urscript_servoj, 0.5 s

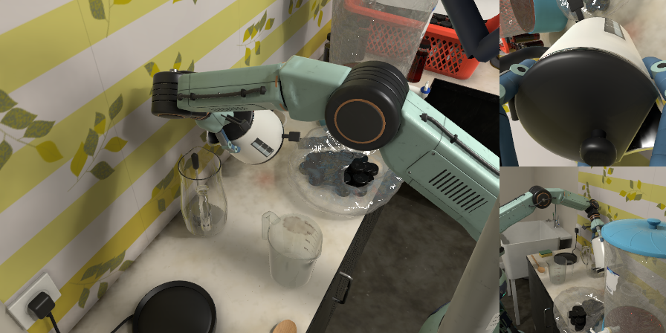R joints -50 52 54 -52 84 -36, 539 366 279, 48 -56 -68, 2 78 -63, 117, tips 0 -60 148, 61 39 146, -55 38 147. Torso joints 289. Camera -222 526 891, 69 -17 -70, -25 -97 0
servoj([-0.8733, 0.8999, 0.9418, -0.9152, 1.4718, -0.6338])
rq_move(46)
set_thumb([0.000, -0.060, 0.148])
set_index([0.061, 0.039, 0.146])
set_middle([-0.055, 0.038, 0.147])
set_torso([0.289])

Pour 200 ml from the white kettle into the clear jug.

servoj([-0.9678, 1.0473, 0.8310, -1.2306, 1.6916, -0.5387])
rq_move(72)
set_thumb([0.001, -0.035, 0.146])
set_index([0.007, 0.012, 0.138])
set_middle([-0.007, 0.009, 0.138])
